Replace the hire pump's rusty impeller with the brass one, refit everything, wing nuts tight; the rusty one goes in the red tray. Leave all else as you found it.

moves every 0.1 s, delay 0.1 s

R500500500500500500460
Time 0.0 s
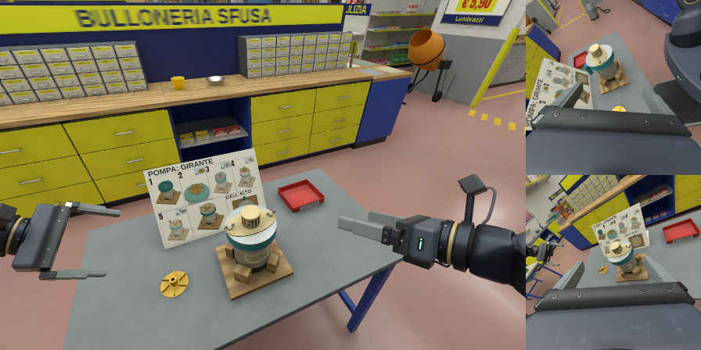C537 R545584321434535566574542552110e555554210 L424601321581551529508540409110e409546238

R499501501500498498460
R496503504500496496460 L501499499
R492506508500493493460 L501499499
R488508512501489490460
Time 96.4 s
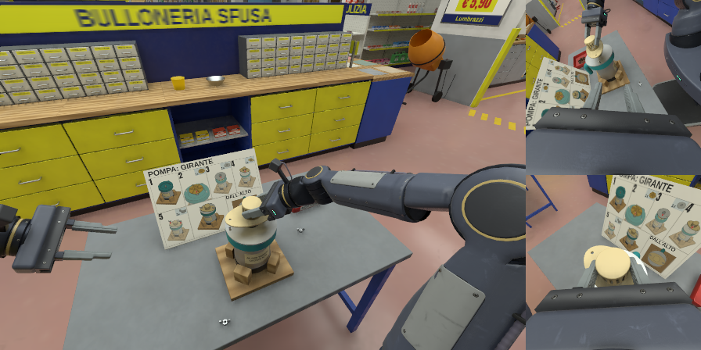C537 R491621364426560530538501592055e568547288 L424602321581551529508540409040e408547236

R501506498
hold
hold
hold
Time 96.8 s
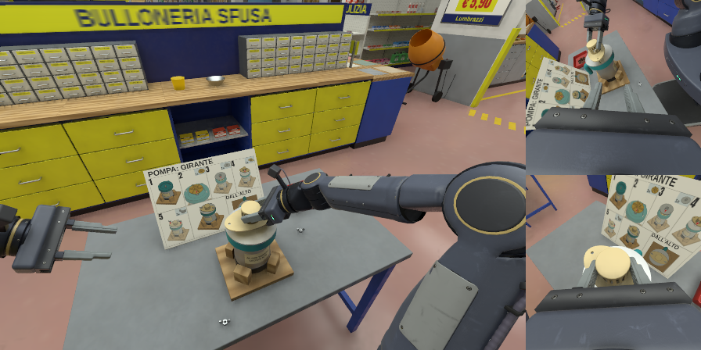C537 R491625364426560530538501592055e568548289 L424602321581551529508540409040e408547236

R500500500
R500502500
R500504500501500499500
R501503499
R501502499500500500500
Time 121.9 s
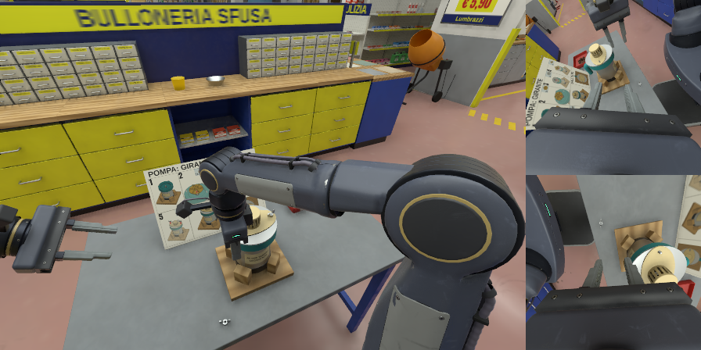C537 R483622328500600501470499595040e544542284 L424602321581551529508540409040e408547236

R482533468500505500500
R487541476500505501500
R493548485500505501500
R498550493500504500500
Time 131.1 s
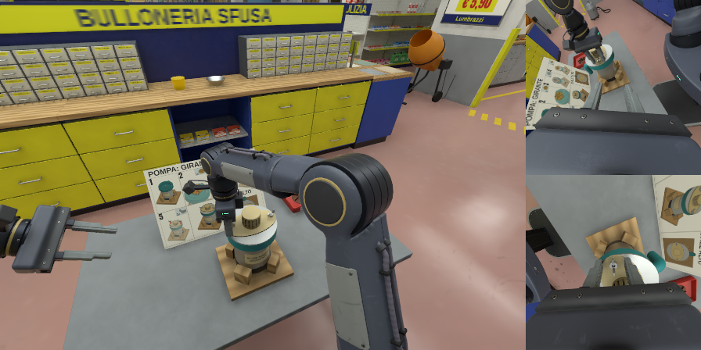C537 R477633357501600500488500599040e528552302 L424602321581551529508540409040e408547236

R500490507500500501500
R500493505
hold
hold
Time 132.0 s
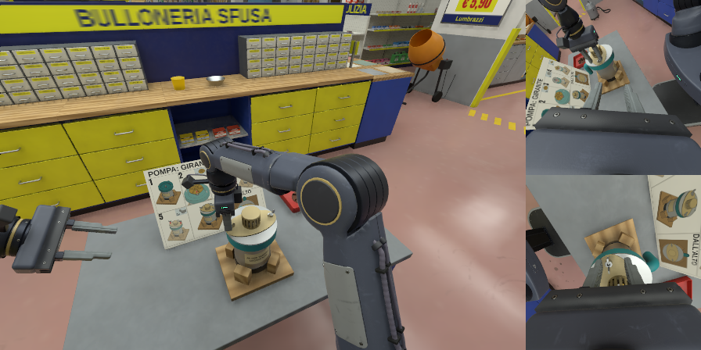C537 R475631360500600500486500599040e526553303 L424602321581551529508540409040e408547236

R493500515500492500500
R505500516501492501500
R514500513501491501500
R521499508500492500500
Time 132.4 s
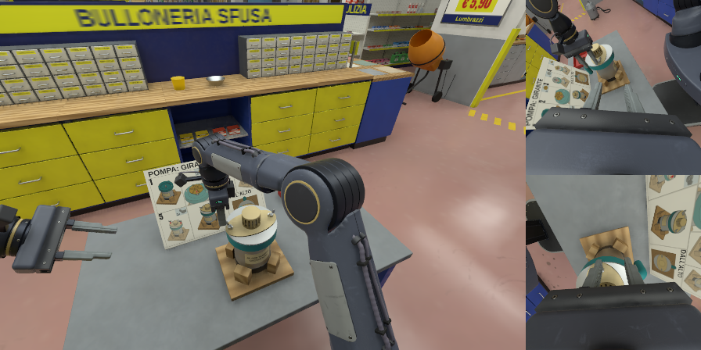C537 R472631366500600500472500596040e524557308 L424602321581551529508540409040e408547236

R523499502500492500500
R519500492500491500500
R510499483501491500500
R498499480500492499500
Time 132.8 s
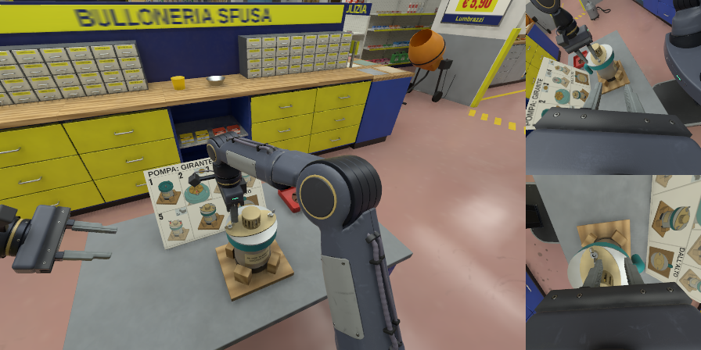C537 R479631366499600500462500592039e528555307 L424602321581551529508540409040e408547236

R488499481500492499500e499499498
R480500485500491500500e493503502
R476500490499492501500
R479499501499492500500
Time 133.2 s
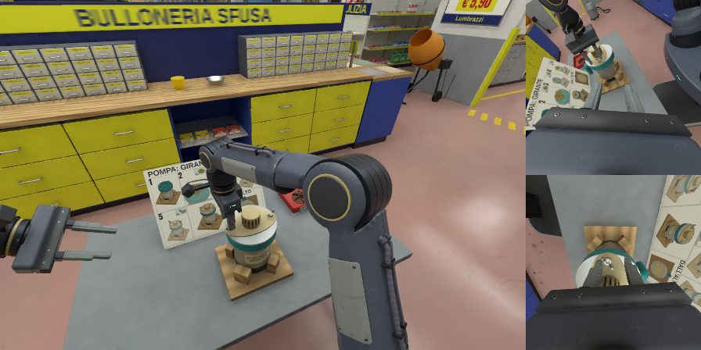C537 R474631359500600500449500586040e527554305 L424602321581551529508540409040e408547236

R486499511500491500500
R497499516501492500500
R509500517500492500500
R517500514500492500500
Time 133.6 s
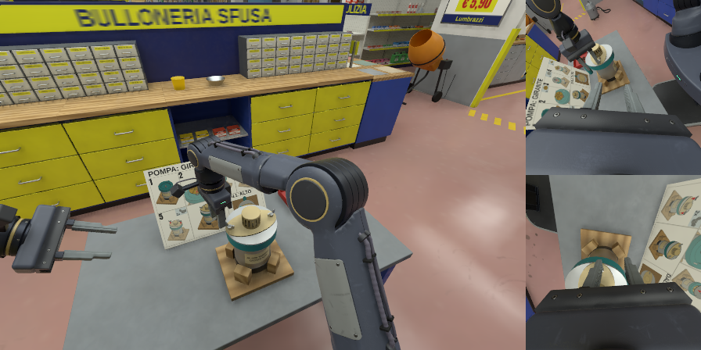C537 R469631362500600500440500580040e524557308 L424602321581551529508540409040e408547236

R520500510501492501500
R520499499501491500500
R515499487500491500500
R506499481500492500500
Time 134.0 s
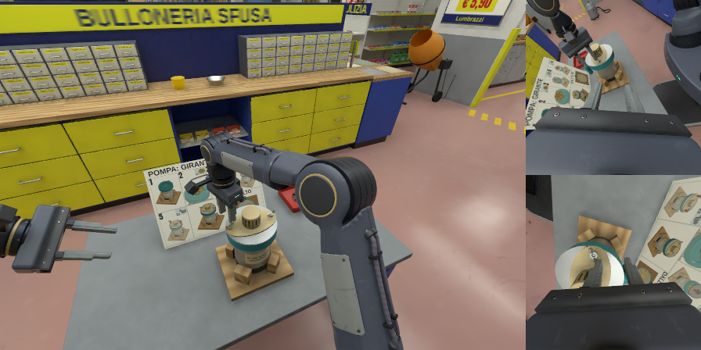C537 R476631366500600500430500572039e528557309 L424602321581551529508540409040e408547236

R497499478500492500500
R487500478500492499500
R480499481499492500500
R479499492499492500500
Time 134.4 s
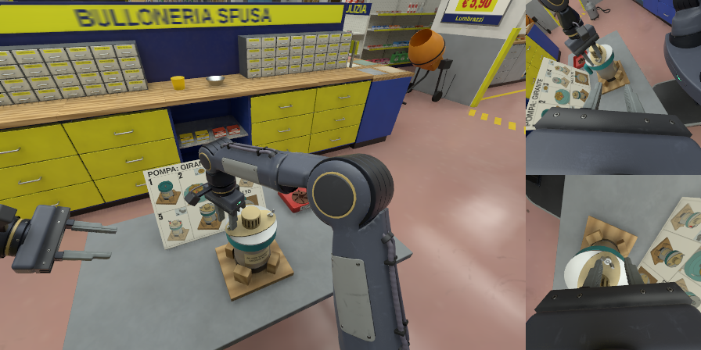C537 R475631358500600501422500563040e530554305 L424602321581551529508540409040e408547236

R483499505500491500500
R491500513500491501500
R500500518500492501500
R509500519500492501500
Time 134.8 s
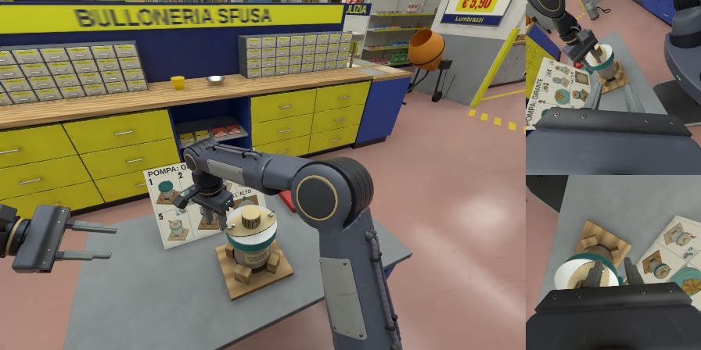C537 R468631360500600500414500551040e526558309 L424602321581551529508540409040e408547236

R515500517501492500500
R519500506501492500500
R518499493500492500500
R513499483500491500500
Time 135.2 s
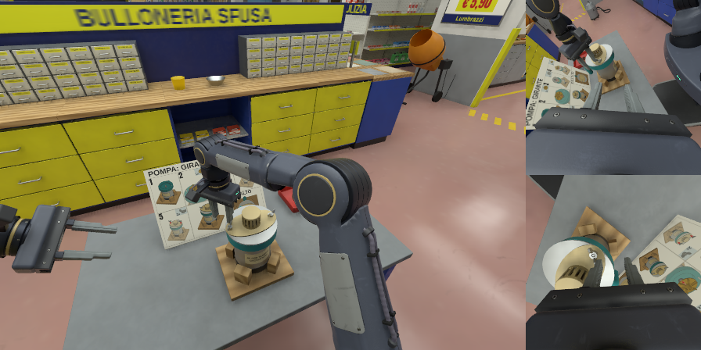C537 R473632364499600500408499540039e530557310 L424602321581551529508540409040e408547236

R505499477500491500500
R496499475500492500500
R488499475499492499500
R483499486500492499500
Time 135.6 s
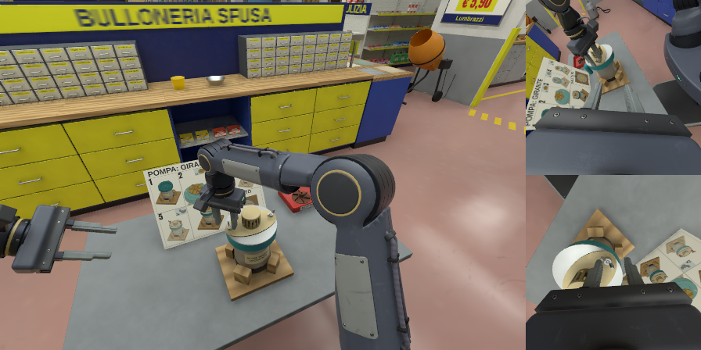C537 R474632357499600500405499530040e532554306 L424602321581551529508540409040e408547236

R482500497500492500500
R486500508500491501500
R493500517500491501500
R502500521500492500500
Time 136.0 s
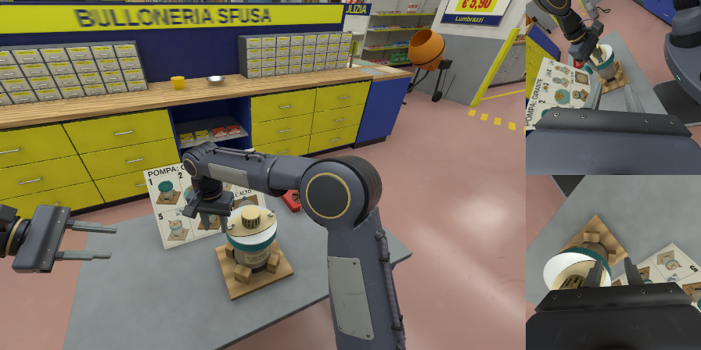C537 R467632356500600500401500516040e527557309 L424602321581551529508540409040e408547236

R508500519500492500500
R516500511500492500500
R520499501500492500500
R517499489501491500500
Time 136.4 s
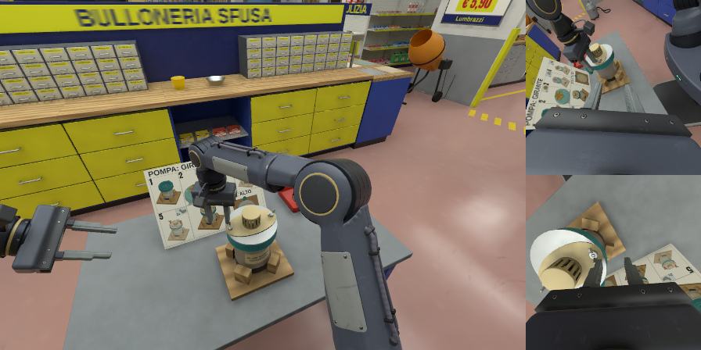C537 R471632362500600499400500504039e530558311 L424602321581551529508540409040e408547236

R513499482501492500500
R507499484500495500500
hold
hold
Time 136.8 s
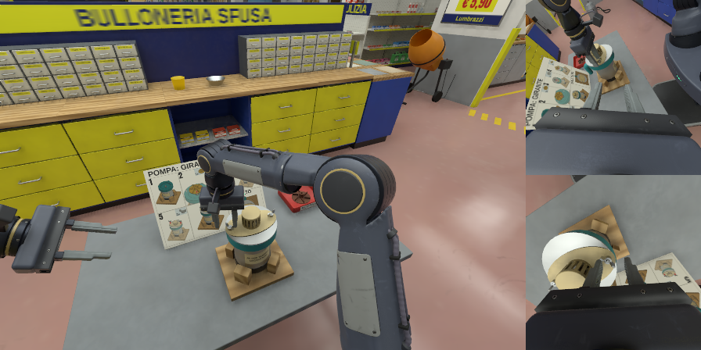C537 R475632357500600500400500495040e534555308 L424602321581551529508540409040e408547236

hold
R505501499500500500496
R509502499500500500484
R508504499
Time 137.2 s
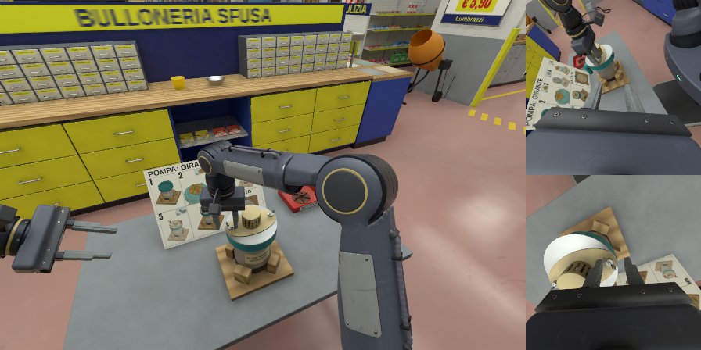C537 R476632357500600500400500495040e535555308 L424602321581551529508540409040e408547236

R503505500
hold
R501501499
R501500499500500500476
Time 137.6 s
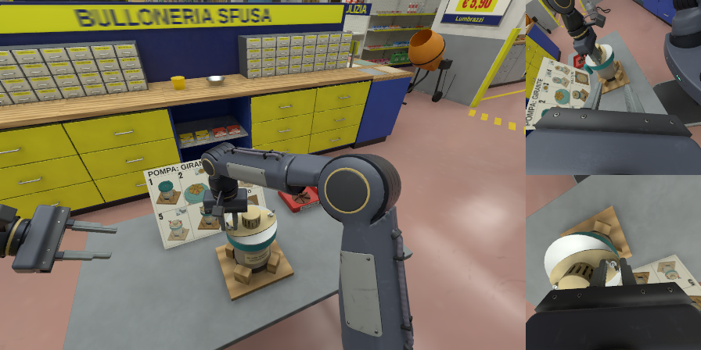C537 R477634357500600500400500495024e535555308 L424602321581551529508540409040e408547236

hold
hold
hold
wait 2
R500499499500512500500e500501501
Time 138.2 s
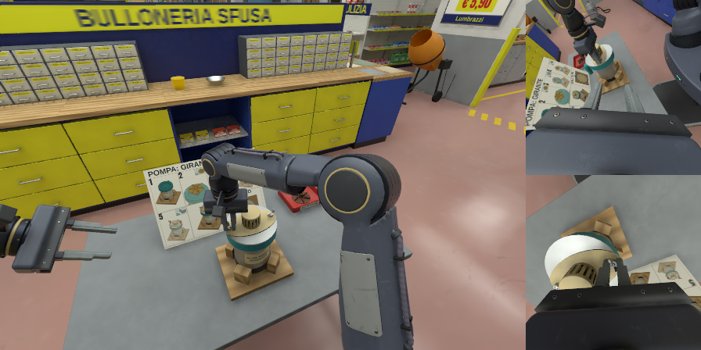C537 R477634357500600500400500495012e535555308 L424602321581551529508540409040e408547236

R500499499500524500500
R500499499500529500500
R500499499500530500500
R500499499500530500500
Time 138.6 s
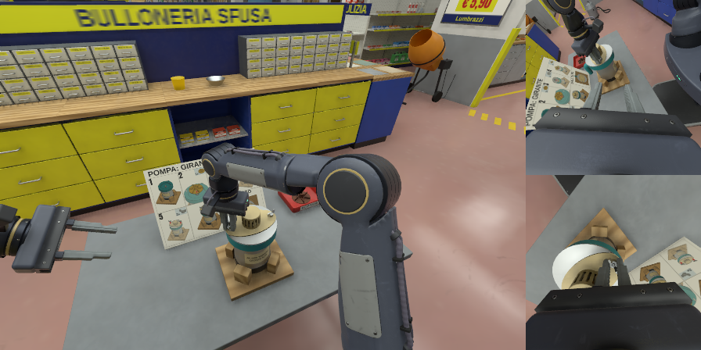C537 R477634357500600500406500533012e534554307 L424602321581551529508540409040e408547236

R500499499500530500500
R500499499500530500500
R500499499500529500500
R500499499500529500500
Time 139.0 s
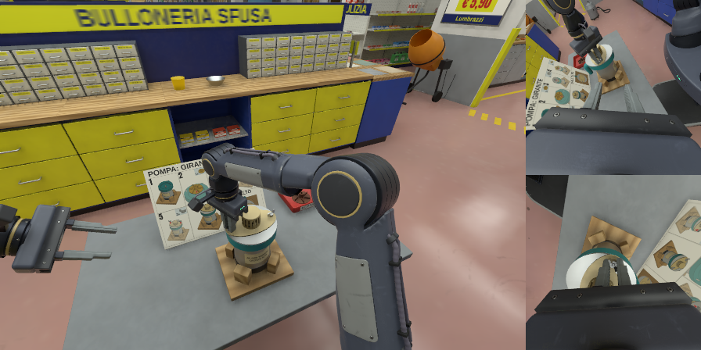C537 R477634357500600500429500570012e532553305 L424602321581551529508540409040e408547236

R500499499500528500500
R500499499500522500500
R500499499500515500500
R500499499500511500500
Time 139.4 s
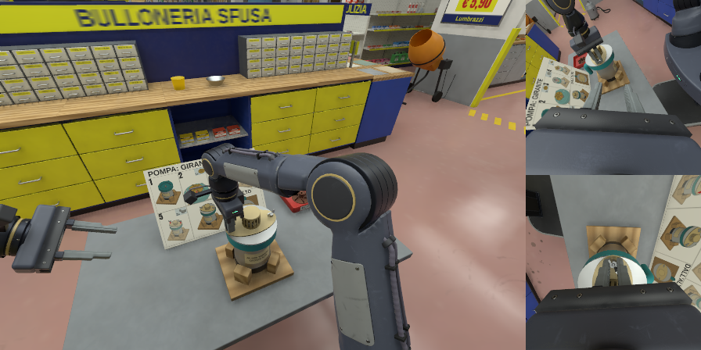C537 R477634357500600500454500589012e530552303 L424602321581551529508540409040e408547236

R500499499500510500500
R501499499500497500500
hold
hold
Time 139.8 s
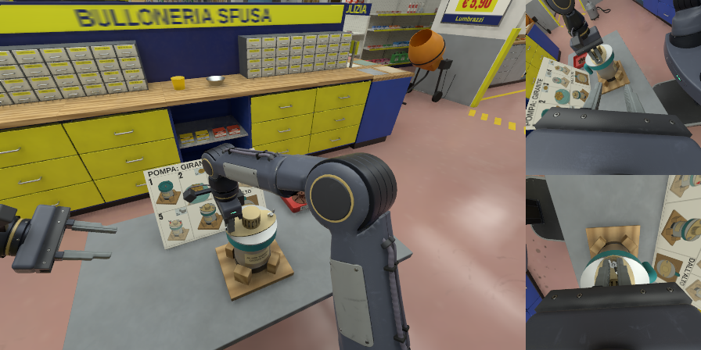C537 R478634357500600500456500590012e530552303 L424602321581551529508540409040e408547236

hold
hold
R501499499500499500522
hold
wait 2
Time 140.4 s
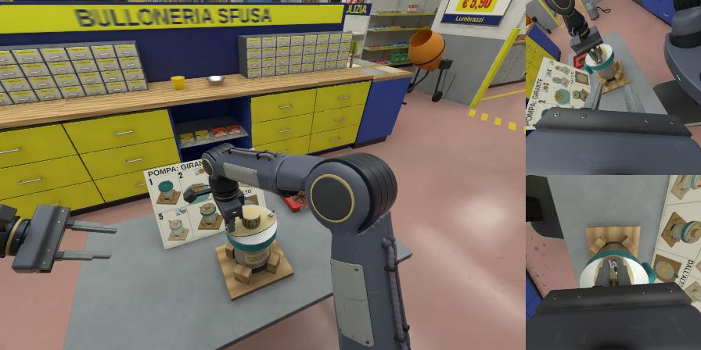C537 R478634357500600500455500589019e530552303 L424602321581551529508540409040e408547236

hold
hold
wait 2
R501490499
R501480499500500500540
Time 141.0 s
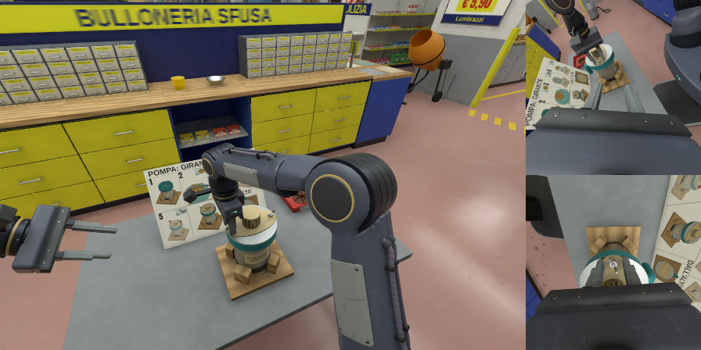C537 R478634357500600500455500589034e530552303 L424602321581551529508540409040e408547236

R504469500500500501540
R509463501500500502540
R513470501499503507540
R516481501497507512539
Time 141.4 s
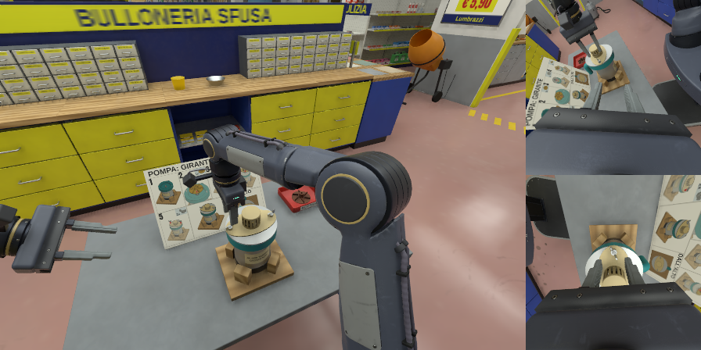C537 R480619358495600500456498590056e535549300 L424602321581551529508540409040e408547236

R520489502496508515500
R523492502496507516500
R524492503496508516500
R524492503496508515500
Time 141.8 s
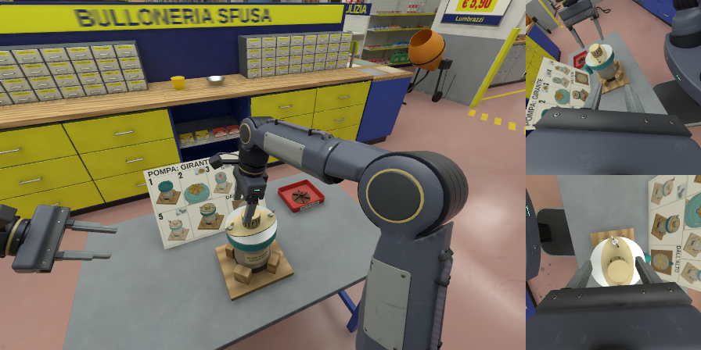C537 R488616358475597496466495594080e545547297 L424602321581551529508540409040e408547236

R524492503496508515500
R524491503496508516500
R524491503496508516500
R524491503496508515500
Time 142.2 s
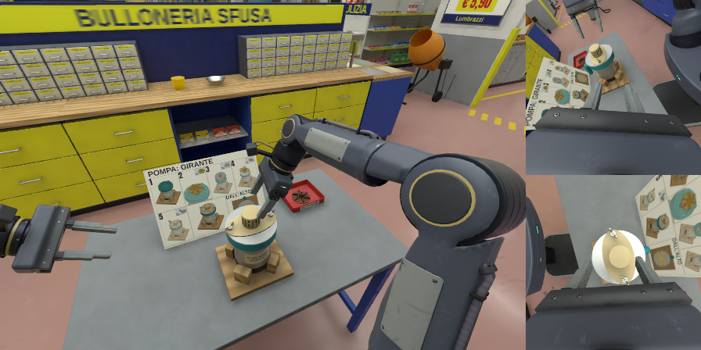C537 R499612360450587495481494598080e559546292 L424602321581551529508540409040e408547236

R524491503496507515500
R524491504496507515500
R523491504497507515500
R521492503497507513500
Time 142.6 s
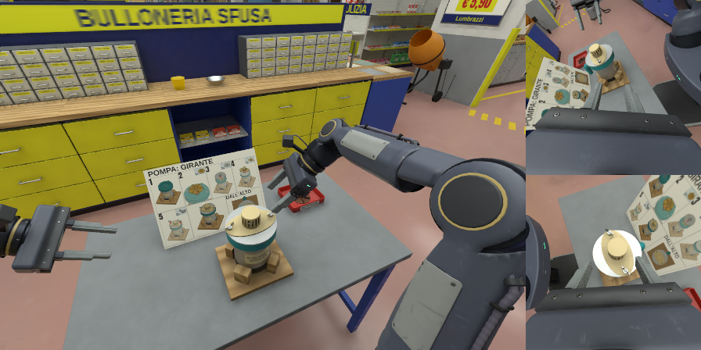C537 R508609362434575497492497600080e564547290 L424602321581551529508540409040e408547236

R518493502497506511500
R514495501498504509500
R510496501499503506500
R507497501499502504500
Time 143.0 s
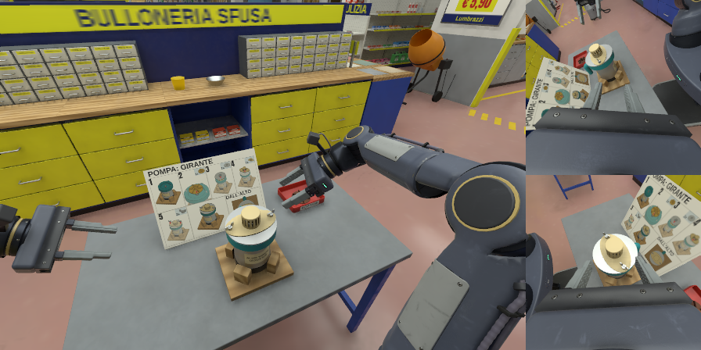C537 R516606363422563501500499600080e568547288 L424602321581551529508540409040e408547236

R503498500499501502500
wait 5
R500499498
hold
hold
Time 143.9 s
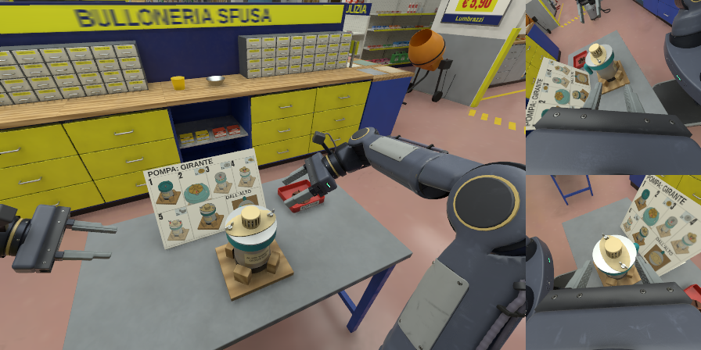C537 R516606363421562501501500600080e569547288 L424602321581551529508540409040e408547236

hold
hold
hold
hold
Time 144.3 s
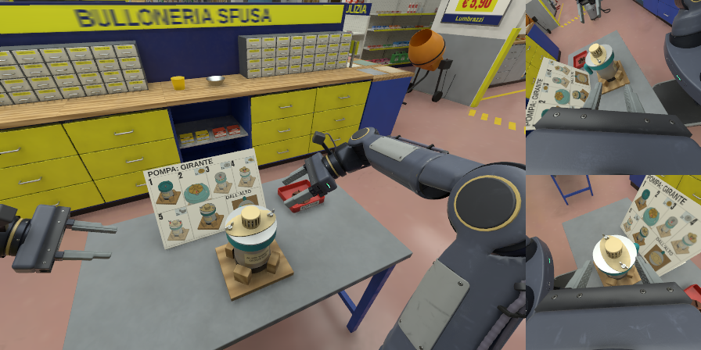C537 R516606363421562501501500600080e569547288 L424602321581551529508540409040e408547236

hold
hold
hold
hold
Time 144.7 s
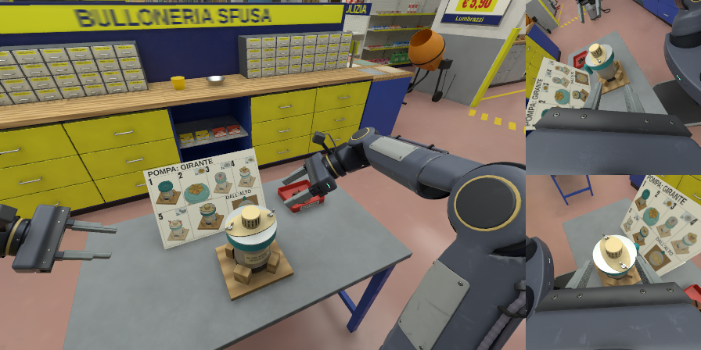C537 R516606363421562501501500600080e569547288 L424602321581551529508540409040e408547236

done
